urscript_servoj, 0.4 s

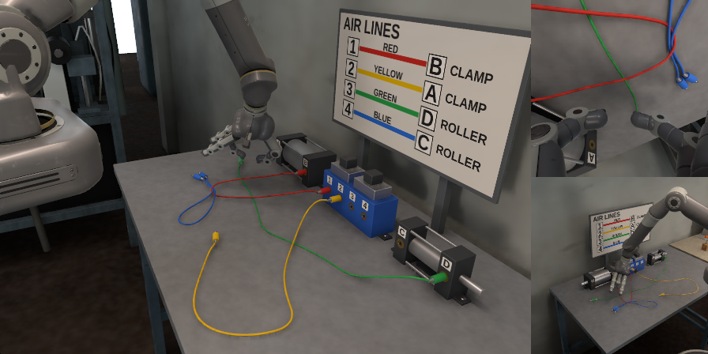R joints -22 56 -7 93 -115 -31 26, 657 261 76, 15 35 -93, -65 74 17, 30, tips 0 -28 158, 30 125 157, 0 25 160, -30 122 159. Torso joints 929. Base. Camera 0 -684 560, 54 72 -43, 80 -60 0
servoj([-0.3864, 0.9832, -0.1306, 1.6214, -2.0005, -0.5477, 0.4501])
rq_move(205)
set_thumb([0.000, -0.028, 0.158])
set_index([0.030, 0.125, 0.157])
set_middle([0.000, 0.025, 0.160])
set_ring([-0.030, 0.122, 0.159])
set_torso([0.929])
set_base([0.000, 0.000, 0.0000])

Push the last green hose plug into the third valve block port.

servoj([-0.6047, 1.1470, -0.2737, 1.2734, -2.1710, -0.7663, 0.6921])
set_index([0.030, 0.126, 0.156])
set_middle([0.000, 0.026, 0.160])
set_ring([-0.030, 0.125, 0.156])
set_base([0.000, 0.000, -0.0001])
